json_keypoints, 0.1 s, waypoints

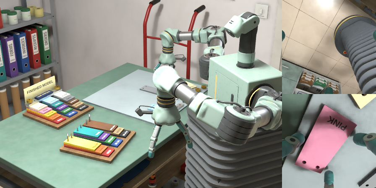R 7 -736 871, 4 3 -100, 84 54 5, 86, tips 0 -51 147, 44 25 146, -44 25 146. L 427 149 1050, 0 0 -100, 0 -100 0, 142, tips 0 82 147, 71 -41 147, -71 -41 147. Base. Camera 976 1303 1840, -33 -84 -43, -93 38 -1
{"right": {"points": [1.8, -739.0, 990.5, -37.4, -764.5, 867.9, 51.5, -706.7, 873.4], "thumb": [0.0, -51.4, 146.6], "index": [44.1, 25.5, 146.4], "middle": [-44.3, 25.3, 146.4]}, "left": {"points": [427.5, 148.7, 1169.5, 427.4, 67.9, 1049.4, 427.3, 230.0, 1049.6], "thumb": [0.0, 82.0, 146.6], "index": [71.1, -41.0, 146.5], "middle": [-71.1, -41.0, 146.5]}, "base": [0.0, 0.0, 0.000]}

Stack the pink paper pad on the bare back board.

{"right": {"points": [1.8, -738.7, 984.7, -37.2, -764.4, 862.2, 51.2, -706.8, 867.6], "thumb": [0.0, -51.6, 146.6], "index": [44.3, 25.7, 146.4], "middle": [-44.0, 25.8, 146.4]}, "left": {"points": [427.3, 149.0, 1169.8, 427.2, 68.0, 1049.7, 427.1, 230.1, 1049.8]}, "base": [-0.5, -0.2, -0.001]}
